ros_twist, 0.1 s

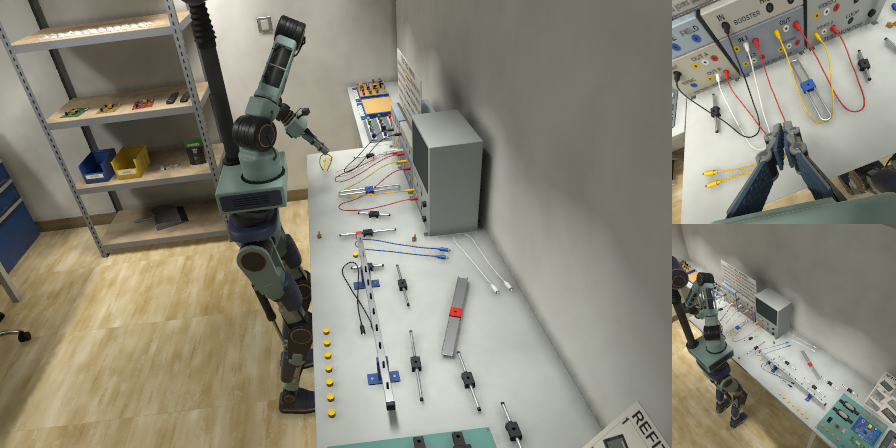R 242 369 164, 64 -8 -76, -14 -99 -1, 3. Base. Camera 250 -1471 994, 0 84 -55, 99 -7 -10

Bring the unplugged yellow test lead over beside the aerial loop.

twist: {linear: {x: -0.012, y: -0.080, z: -0.098}, angular: {x: 0.00, y: 0.00, z: 0.00}}
gripper: {position: 0.000}
cmd_vel: {linear: {x: 0.000, y: 0.000}, angular: {z: 0.00}}
